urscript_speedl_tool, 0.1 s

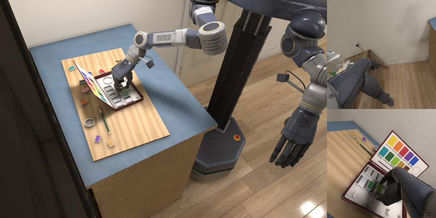R -119 828 809, 0 100 0, -84 0 -54, 13, tips 15 27 124, 16 66 126, 6 45 63, -10 43 56, -22 41 51. L 401 630 408, 0 100 0, 51 0 86, 96, tips 15 12 123, 21 -106 124, 4 -106 125, -13 -107 122, -28 -104 102. Base. Camera 877, 6 76 64, 100 -8 0

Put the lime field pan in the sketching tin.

speedl(in_tool([0.000, 0.000, 0.030, 0.00, -0.01, 0.18]), a=5) # right
rq_move(255) # right
set_thumb([0.000, 0.000, 0.000]) # right
set_index([0.000, 0.000, 0.000]) # right
set_middle([0.000, 0.000, 0.000]) # right
set_ring([0.000, 0.000, 0.000]) # right
set_little([0.000, 0.000, 0.000]) # right
speedl(in_tool([0.000, 0.000, 0.000, 0.00, 0.00, 0.00]), a=5) # left
rq_move(0) # left
set_thumb([0.000, 0.000, 0.000]) # left
set_index([0.000, 0.000, 0.000]) # left
set_middle([0.000, 0.000, 0.000]) # left
set_ring([0.000, 0.000, 0.000]) # left
set_little([0.000, 0.000, 0.000]) # left
set_base([0.000, 0.000, 0.00])
